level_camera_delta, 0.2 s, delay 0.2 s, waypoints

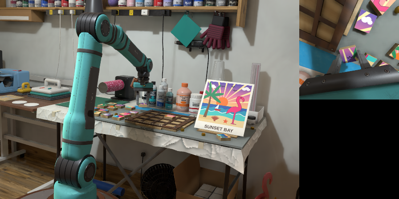R -24 369 1789, 0 100 0, -98 0 -20, 47. Camera 440, 1 19 98, 100 -5 0

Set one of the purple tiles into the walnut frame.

R581490444500548500491
